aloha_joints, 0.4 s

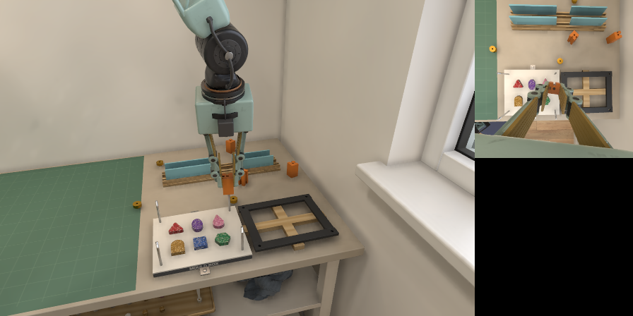R joints 12 37 113 22 25 -77, 759 -97 968, 14 13 -98, 72 -70 1, 27. Torso joints 167. Base. Camera 263 -578 1404, 65 58 -48, 66 -75 -3
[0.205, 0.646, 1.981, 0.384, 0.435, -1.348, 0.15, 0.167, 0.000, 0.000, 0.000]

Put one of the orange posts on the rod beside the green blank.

[0.341, 0.628, 2.013, 0.363, 0.476, -1.583, 0.00, 0.167, 0.000, 0.000, 0.000]
